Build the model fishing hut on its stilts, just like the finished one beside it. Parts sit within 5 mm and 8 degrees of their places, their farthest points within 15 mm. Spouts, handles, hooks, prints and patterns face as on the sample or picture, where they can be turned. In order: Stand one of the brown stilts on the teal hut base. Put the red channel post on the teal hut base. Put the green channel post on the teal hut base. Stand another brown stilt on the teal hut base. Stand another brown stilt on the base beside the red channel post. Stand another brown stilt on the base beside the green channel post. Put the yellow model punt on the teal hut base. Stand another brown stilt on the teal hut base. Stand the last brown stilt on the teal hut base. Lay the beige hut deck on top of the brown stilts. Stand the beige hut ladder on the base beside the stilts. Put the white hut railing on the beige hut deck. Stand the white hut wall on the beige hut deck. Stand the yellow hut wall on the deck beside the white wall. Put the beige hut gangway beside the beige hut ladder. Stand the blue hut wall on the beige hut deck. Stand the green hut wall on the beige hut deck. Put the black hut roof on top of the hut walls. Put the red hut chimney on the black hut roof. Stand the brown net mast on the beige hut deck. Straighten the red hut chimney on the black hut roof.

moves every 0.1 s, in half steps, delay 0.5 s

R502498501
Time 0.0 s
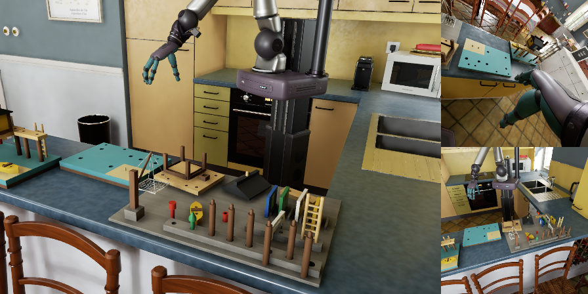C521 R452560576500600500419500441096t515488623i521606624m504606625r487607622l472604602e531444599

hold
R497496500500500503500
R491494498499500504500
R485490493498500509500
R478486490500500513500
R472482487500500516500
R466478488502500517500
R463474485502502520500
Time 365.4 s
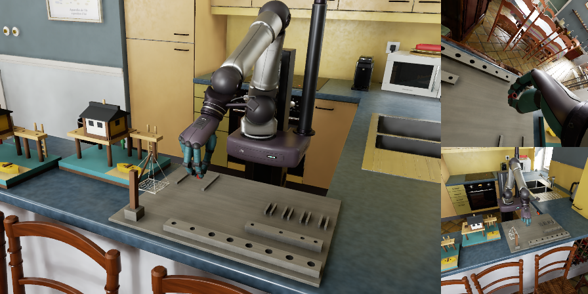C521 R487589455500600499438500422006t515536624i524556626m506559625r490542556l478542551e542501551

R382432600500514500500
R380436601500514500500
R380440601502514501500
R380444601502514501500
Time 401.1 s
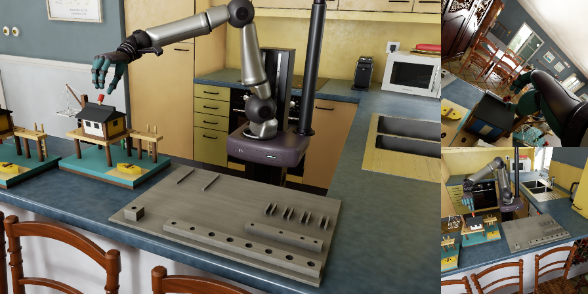C521 R416556517477586453463448423027t515525625i523568625m506568626r490540566l479539560e518501571

R496516492499500502500
R498510496t500506500i500496500
Rt500503500i500496500m500496500
Rt500503500i500496500m500496500
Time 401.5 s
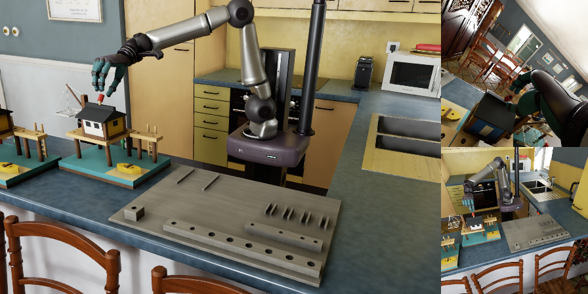C521 R416558516475585453464447424027t515525625i523568625m506568626r490540566l479539560e518501571

Rt500504500i500496500m500496500
Rt500504500i500496500m500501500
Rt500499500i500496500m500501500
Ri500495500
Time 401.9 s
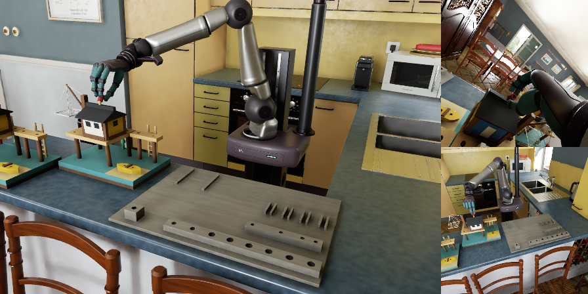C521 R415561514474584453464446424016t515531624i523564625m506562625r490540566l479539560e517501571

R501498498505500497500i500495500
R500498497512500494500
R498496496522500489500t500506499i499498499m500497499l500500499
R498496493528500484500t501511497i499497498m500495498r500500497l501500497
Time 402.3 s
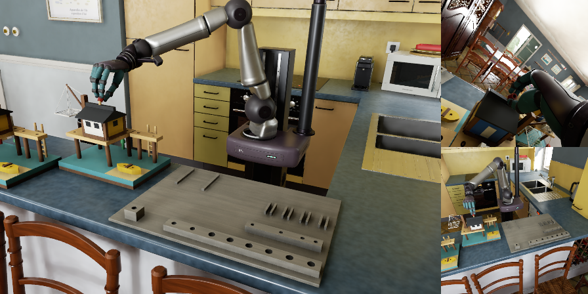C521 R415562514473584453464446424010t515534625i524559625m506561625r490540566l479539560e516501571

R496496492534500481500t500509498i499499499m500497499
R495494491535500479500t500509498i499497499m500497499r500500497
R495494491536500481500t500510497i499497499m500496498r500500497l501500497
R495496491536500481500m500495498
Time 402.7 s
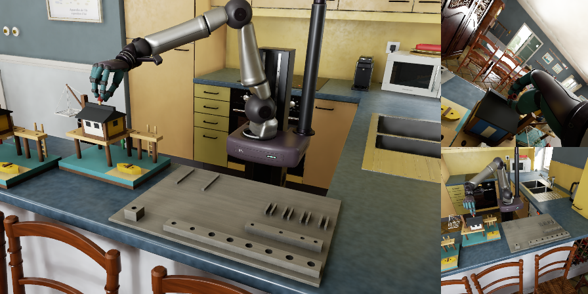C521 R415562514475586456463450422010t515533624i524555626m506561625r490540566l479539560e516501570

R494498492536502481500t500511497i500496499m500493498r500500497
R495500493532502482500r500500497l500500498
R497500495527502486500t500511496m499493497l500500498
R498500496519500490500t501514495i499496498m499492496r500501498l500500498
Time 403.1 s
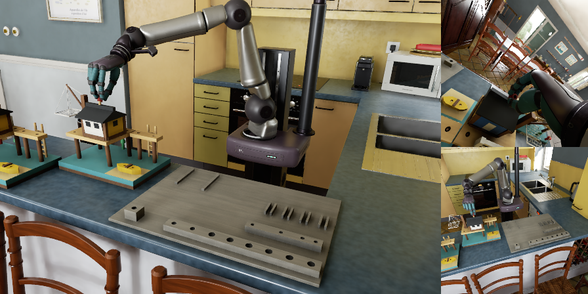C521 R415561513484594471460467415007t515535624i523554625m506560625r490540563l479539557e515502567

R498502499511500493500t501515494i499496498m499491496l500501498
R500500500505500497500t501516494r499501499
Rr499501499
Rl500501499
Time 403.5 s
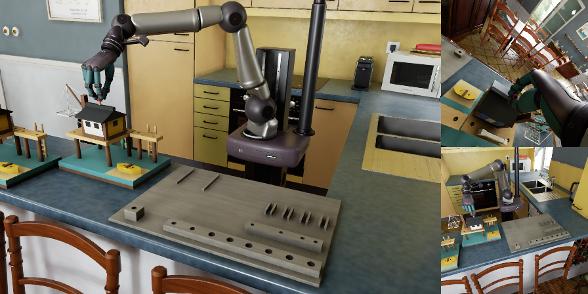C521 R414561512496600493457492410005t515536624i523552625m507560625r491540559l479539554e510505561

hold
Rt500515495r500501499l500501499
hold
hold
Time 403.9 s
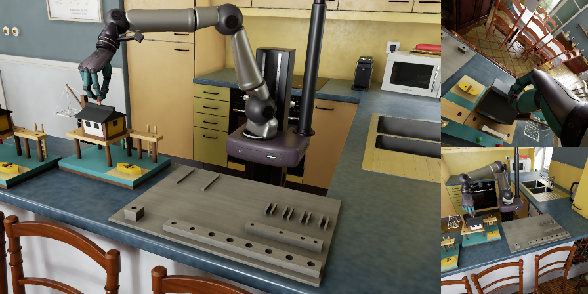C521 R414561512500600500456500410004t516537624i523552624m506559625r490541558l479540552e508506559

R503500500t500514495i499498499r500501499
R503500497t500513495
Rt500512496m500492497
Rt500509497i500499500m500494498
Rt500503499m500498499
Rt500499500i500501500m500501500
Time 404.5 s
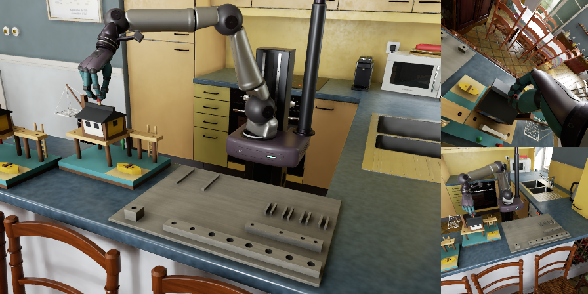C521 R414561512500600500456500410003t516537624i523552624m506560625r490542556l478541551e508506559

Rt500497500i500503500m500503500
Rt500496500i500506500m500505500
Rt500492500i501512501m500508500r500498504l501498502
Rt500493500m500504500r500499503l500498505
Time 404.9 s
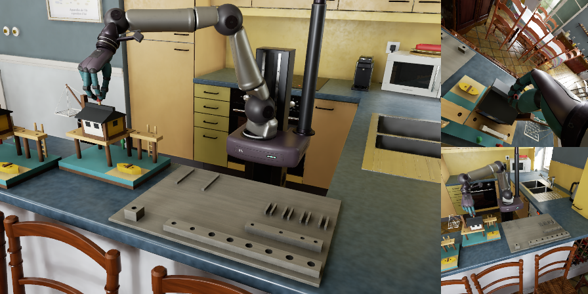C521 R414561511500600500456500410004t515537624i523552624m506560625r490543556l478541551e508506559

Rt500496500i500508501r500498507
hold
Rl501500504
Rr500500502l501500504
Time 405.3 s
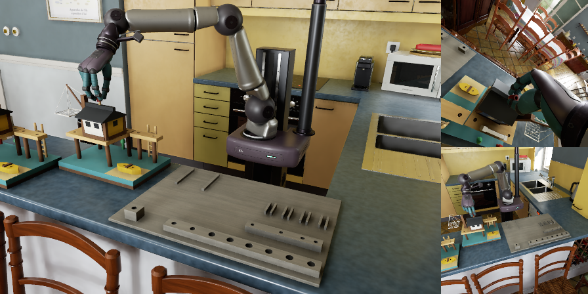C521 R414561511500600500456500410012t515532624i523556624m506564625r490543556l478541551e508506559

R502496504r500500502
Rr500500502
R502494504r500500502
R502494504
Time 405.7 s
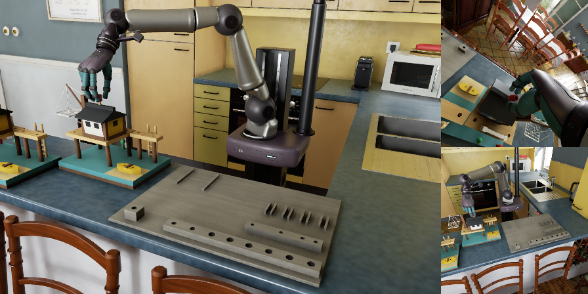C521 R414561511500600500456500410024t515527624i523566625m506567625r490540563l478539556e508506559

hold
hold
R502496501
hold
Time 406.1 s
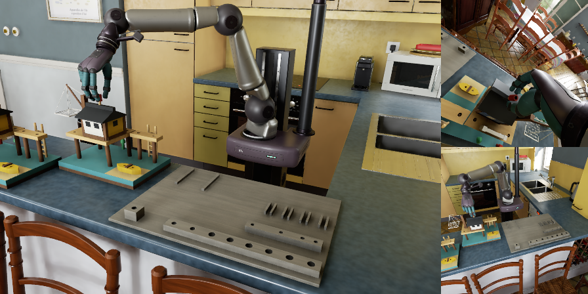C521 R414561511500600500456500410024t515527624i523566625m506567625r490540565l479539559e508506559

hold
hold
R501498506489498494500
R498496509479500488500t500504500i500495500m500495500
R494496511474500484500
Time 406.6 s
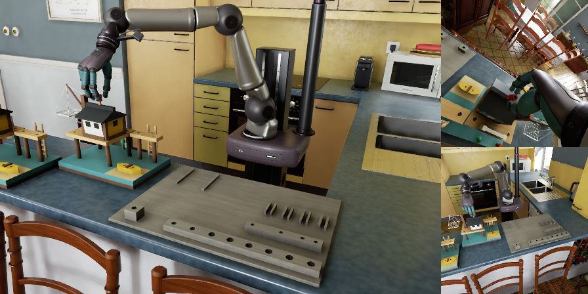C521 R414561512500600500456500410024t515527624i523566625m506567625r490540566l479539559e508506559

R494496511476500485500t500504500i500495500m500495500
R497498507484500492500t500504500i500495500m500495500
Ri500495500m500495500
Rt500504500i500495500m500495500
Rt500502500i500494500m501500500
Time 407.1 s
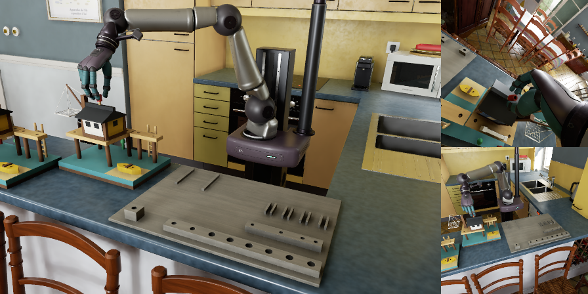C521 R414560512503600495457497410023t515528624i523565625m506566625r490540566l479539559e507507560

Rt500501500i500499500m500499500
Rt500506498i500498498m500497498r500500499l500500499
R504500498507500503500t501509497i499497498m500494497r500500497l500500497
R505498497514500509500
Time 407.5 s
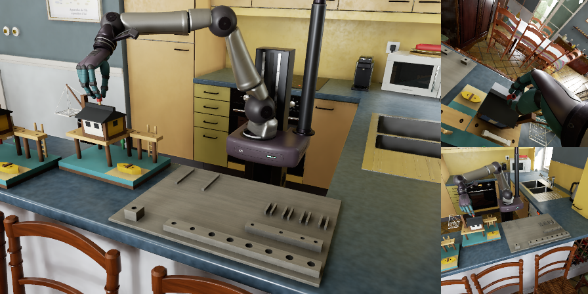C521 R413560512509598485456490411011t515533624i523559626m506559625r490540566l479539559e504508562

R506498492520500511500i499496499r500500497
R508500494523500513500m499495498r500500497l501501498
R507502495518500512500t500508498l501501498
R505504497514500509500t500509497r500500497l501501498
